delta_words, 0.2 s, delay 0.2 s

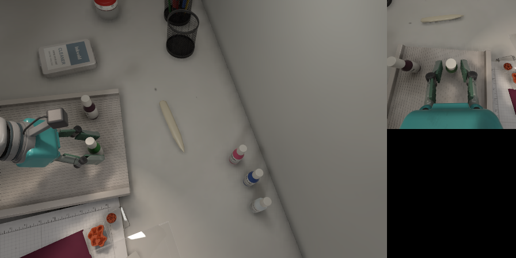R -142 518 191, 67 71 23, 32 0 -95, 41. Camera 571, 12 90 43, 99 -13 0

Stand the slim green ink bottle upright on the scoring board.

R right 10 up 68 away 3
